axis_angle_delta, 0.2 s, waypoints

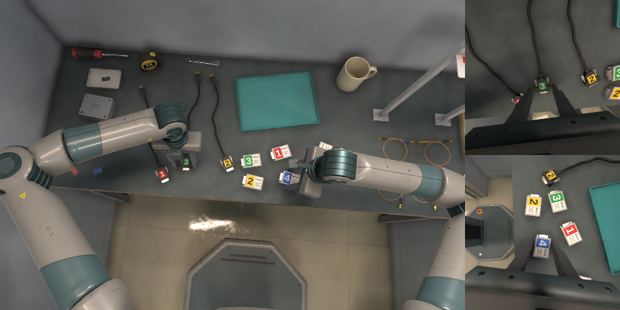R 475 -84 813, 5 25 -97, 98 -19 0, 52. L 497 246 812, -18 -1 -98, 5 -100 0, 50. Camera 286 81 1771, 25 2 -97, 8 -100 0

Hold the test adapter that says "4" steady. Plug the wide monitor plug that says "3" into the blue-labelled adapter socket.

right position: 0.0 0.0 -1.4; rotation: 0.14 -0.80 -0.59 0.1
left position: 0.0 0.0 -1.3; rotation: -0.07 -1.00 -0.01 0.2
